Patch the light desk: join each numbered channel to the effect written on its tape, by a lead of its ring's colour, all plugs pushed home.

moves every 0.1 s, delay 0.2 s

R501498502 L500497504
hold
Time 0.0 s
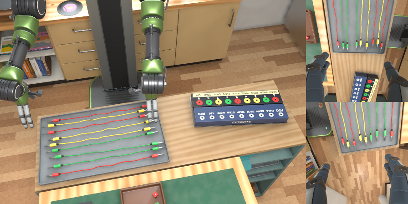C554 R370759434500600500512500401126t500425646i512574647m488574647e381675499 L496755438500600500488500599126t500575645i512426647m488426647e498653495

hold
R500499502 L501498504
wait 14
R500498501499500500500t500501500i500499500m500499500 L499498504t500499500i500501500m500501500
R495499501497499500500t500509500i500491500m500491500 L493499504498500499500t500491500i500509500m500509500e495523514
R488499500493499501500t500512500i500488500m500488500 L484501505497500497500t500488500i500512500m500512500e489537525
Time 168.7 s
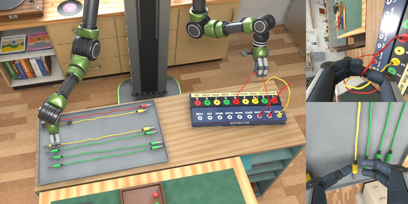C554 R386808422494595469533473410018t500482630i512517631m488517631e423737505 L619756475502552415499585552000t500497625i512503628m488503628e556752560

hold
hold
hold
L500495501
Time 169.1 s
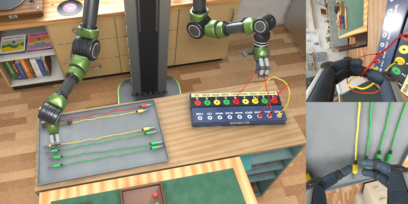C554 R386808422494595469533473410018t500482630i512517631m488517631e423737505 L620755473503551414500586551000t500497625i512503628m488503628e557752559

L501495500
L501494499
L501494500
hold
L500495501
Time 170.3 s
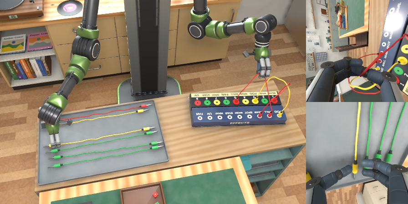C554 R386808422494595469533473410018t500482630i512517631m488517631e423737505 L620754472503550414501586551000t500497625i512503627m488503628e558751558

hold
hold
hold
hold
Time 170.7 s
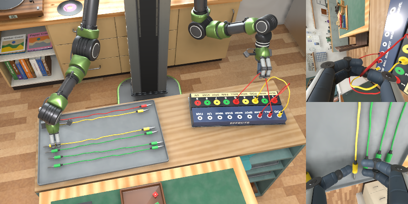C554 R386808422494595469533473410018t500482630i512517631m488517631e423737505 L621753471503550414501586550000t500497625i512503627m488503628e559751558

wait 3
L500497503
L500499503
L500503503
L500506503
L500509503i500512492
L500511503
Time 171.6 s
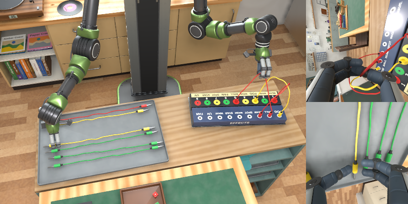C554 R386808422494595469533473410018t500482630i512517631m488517631e423737505 L621754471503550414501586550000t500497625i512503627m488503628e559751558

L500512502t500486488
L500512502
L500510502
L500508502i500512492m500512492
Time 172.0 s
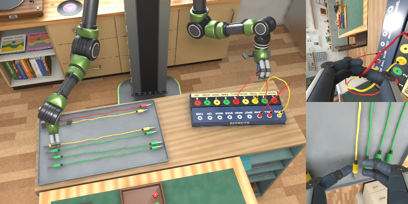C554 R385808422494595469533473410018t500482630i512517631m488517631e423737505 L621757472504551414501586551000t500496624i512503627m488503627e557752559

hold
L500502501
hold
hold
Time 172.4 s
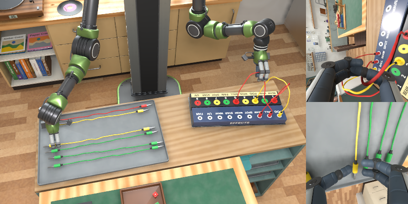C554 R385808422494595469533473410018t500482630i512517631m488517631e423737505 L620760472504551414501586551000t500495624i512504627m488504627e556752560

Lt500488489
Lt500498497i500500498m500500498
Lt500521506i500484504m500484504
Lt500533508i500465506m500465506
Lt500537508
Li500472505m500472505
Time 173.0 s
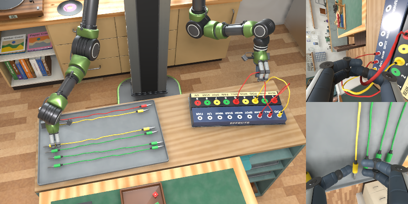C554 R385808422494595469533473410018t500482630i512517631m488517631e423737505 L620760472504551414501586551000t500499624i512501627m488501627e556752560

Lt500515502i500486501m500486501
Lt500506500
hold
Lt500501500
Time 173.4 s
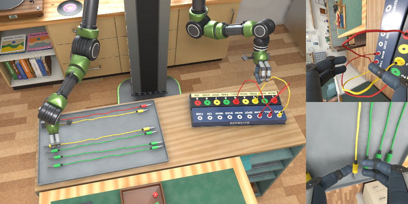C554 R385808422494595469533473410018t500482630i512517631m488517631e423737505 L621760472504551414501586551048t500534632i512469633m488469633e556752560

hold
hold
hold
hold
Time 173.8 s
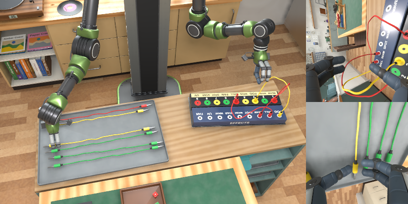C554 R385808422494595469533473410018t500482630i512517631m488517631e423737505 L621760472504551414501586551051t500535632i512467633m488467633e556752560

hold
hold
hold
hold
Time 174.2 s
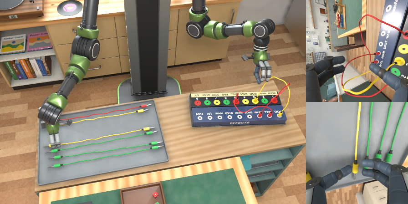C554 R385808422494595469533473410018t500482630i512517631m488517631e423737505 L621760472504551414501586551052t500535632i512467633m488467633e556752560

hold
L500500502
L500500504
L500501507
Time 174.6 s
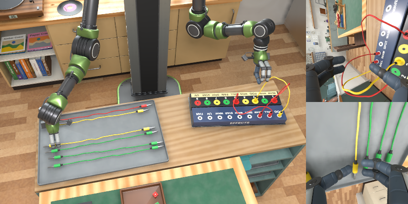C554 R385808422494595469533473410018t500482630i512517631m488517631e423737505 L621760472504551414501586551052t500535632i512467633m488467633e556752560

L500501509
L500502511
L499501513
L499500516
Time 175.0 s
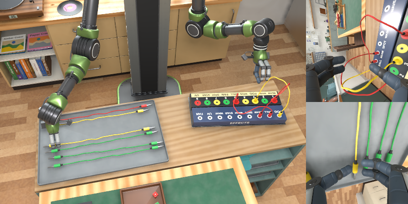C554 R385808422494595469533473410018t500482630i512517631m488517631e423737505 L621760474504551414501586551052t500535632i512467633m488467633e556752560

L499498519
L499496522
L498496524
L498496524
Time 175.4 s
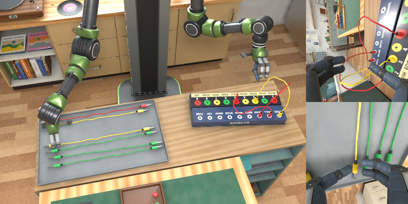C554 R385808422494595469533473410018t500482630i512517631m488517631e423737505 L620760478504551414501586551052t500535632i512467633m488467633e554752562

L498495524
L498495524
L498496524
L498497520
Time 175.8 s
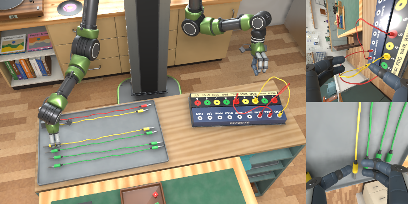C554 R385808422494595469533473410018t500482630i512517631m488517631e423737505 L620759485504551414501586551052t500535632i512467633m488467633e551752564

L499497516
L499498510
hold
hold
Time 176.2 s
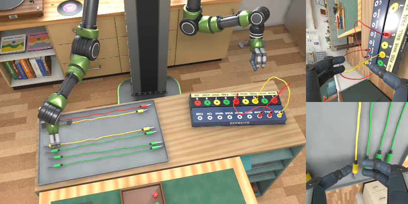C554 R385808422494595469533473410018t500482630i512517631m488517631e423737504 L619758491504551414501586551052t500535632i512467633m488467633e548752565

hold
hold
B497503496
B490511486
L500499502 B482520475
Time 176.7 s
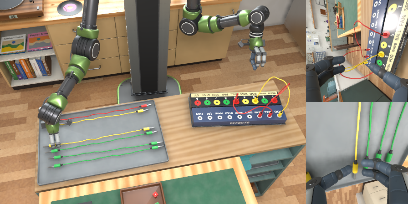C554 R385808422494595469533473410018t500482630i512517631m488517631e423737504 L619758492504551414501586551052t500535632i512467633m488467633e547752566

B479522472
R503495504499500501500 B485515481
hold
hold
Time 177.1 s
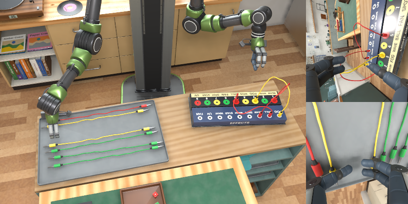C554 R382807437492595469527472408018t500482630i512517631m488517631e425737515 L620758492498551414504586551052t500535632i512467633m488467633e552752569

hold
hold
hold
hold
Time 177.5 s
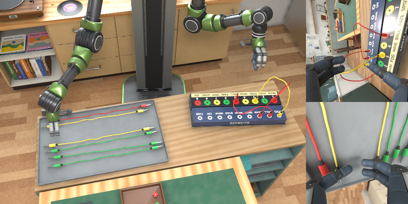C554 R381809437491595469527473408018t500482630i512517631m488517631e425737517 L619758491498551414505586551052t500535632i512467633m488467633e553752570

hold
hold
hold
hold
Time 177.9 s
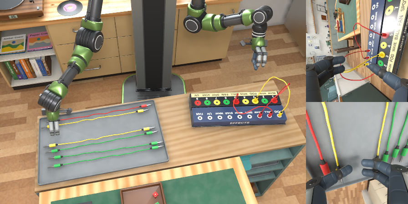C554 R382807438491595469527472408018t500482630i512517631m488517631e425737518 L620758492498551414504586551052t500535632i512467633m488467633e553752570

hold
hold
L499500501t500499499i500500499m500500499
R500498502 L492503499500500501500t500491497i500509497m500509497
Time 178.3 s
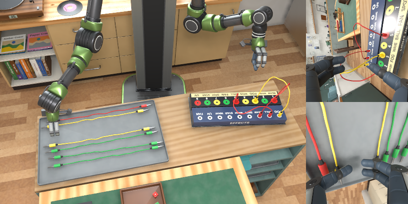C554 R382808438491595469527472408018t500482630i512517631m488517631e425737518 L620758491498551414504586551052t500535632i512467633m488467633e553752570

R499497502 L481507496501499503500t500488497i500512497m500511497
R497494503500501500500 L464514492503498506500t500489498i500511498m500511498
R495492505 L447519489505497509500t500492499i500508499m500508499
R494490506 L433525486508496511500t500494497i500504498m500505498
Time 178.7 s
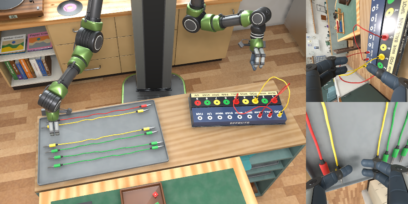C554 R382807438491595469527472408018t500482630i512517631m488517631e425737518 L617759491497551414503586551035t500527630i512475631m488474631e552752571

R494489507500501500500 L424527485509496511500t500497500i500503500m500503500
R494489507500501500500 L420528485511496510500t500495498i500503499m500503499
R493489507500502500500 L418528486512496509500t500489494i500509497m500509497
R493490507 L417528487513496508500t500499500i500501500m500501500
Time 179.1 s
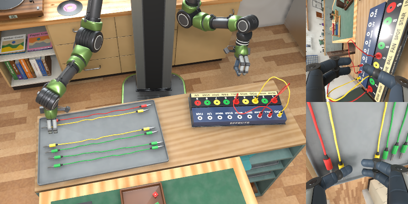C554 R380805440491595469526472407018t500482630i512517631m488517631e425738519 L597767486495557418492581558023t500520628i512480630m488480630e546751578

R493491507 L416527487513495506500t500493497i500506498m500506498
R494492507500501500500 L415527488513495504500t500504504i500498502m500498502
R494493507500501500500 L415526489513496502500t500503503
R494493507500502500500 L415526490513496501500
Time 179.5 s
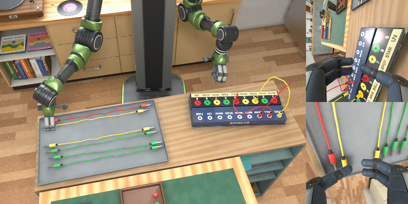C554 R378802442490595469525472407018t500482630i512517631m488517631e424738520 L571775481495568426482572567011t500514626i512485628m488485628e547750587

R494495507 L414526490512496499500
R494496507 L414526491512496497500
R494497507500501500500 L413526491511496496500
R494499507500502500500 L412525491510496494500
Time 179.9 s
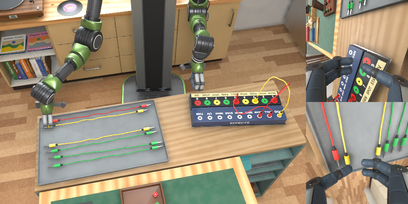C554 R376800443490595470523472407018t500482630i512517631m488517631e424739521 L546784478498577436479562575017t500517629i512483630m488483630e556750585

R494500507 L412525491509496493500
R494502507 L412525492508496492500
R494503507500501500500 L412524493507496491500
R494505507 L415523493505496490500
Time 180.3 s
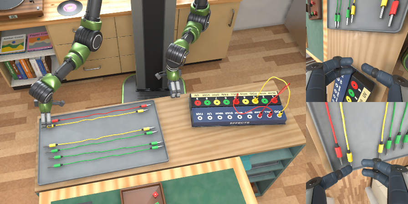C554 R374800445489595470521473406018t500482630i512517631m488517631e423739522 L520792475507583445479556580017t500518629i512483630m488483630e557752571

R494505507500502500500 L420521494504497490500
R495505506 L434517495502498492500
R497503504 L451512497501498494500
R499501503 L470506499501499497500
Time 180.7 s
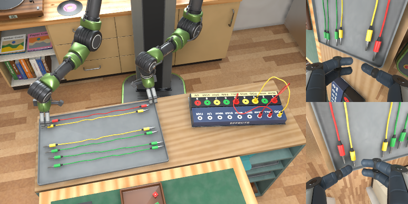C554 R372802447489595470520473406018t500482630i512517631m488517631e423739523 L494800473519584450481553583017t500518629i512483630m488483630e544750554

hold
hold
R501499501
hold
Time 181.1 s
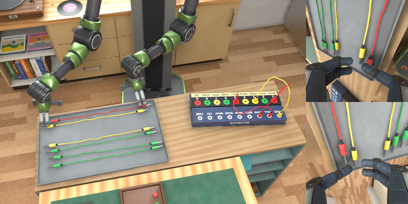C554 R371803448489595470520473406018t500482630i512517631m488517631e423739524 L484802472523584451483553583017t500518629i512483630m488483630e535747547

hold
R502502500500500501500 L500503499504500501500
R505505500501500501500 L498507497509501502500
R508509499503500501500 L497511495515501503500
R510513499504499501500 L495515493520502504500
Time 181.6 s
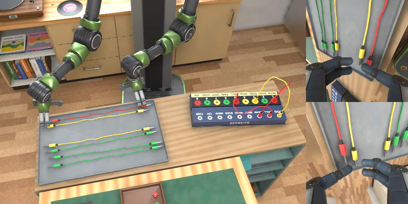C554 R371803448489595470520473406018t500482630i512517631m488517631e423739524 L484802472523585452483552583017t500518629i512483630m488483630e535747547

R510515498505499501500 L495517493523502504500
R510516499506499501500 L494517493524501505500
R508515498510500502500 L496516495523501505500
R506514499513500503500 L498514496521500505500
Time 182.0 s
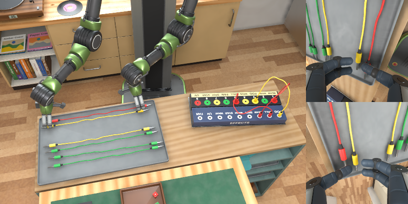C554 R373807447488596473520476405018t500482630i512517631m488517631e423739522 L482807471519593467483536592017t500518629i512483630m488483630e531744539

R503511499513500503500 L500511498518500504500
R502508500512500503500 L501508499514500503500
R502506501 L501505500
hold
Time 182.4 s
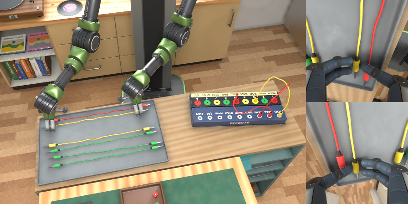C554 R375811447486598484521488403017t500483629i512517631m488517631e422734515 L481812469515598489482513597017t500518629i512483630m488483630e526737527

Rt500498501
Lt500501501
Rt500497502
Rt500496502
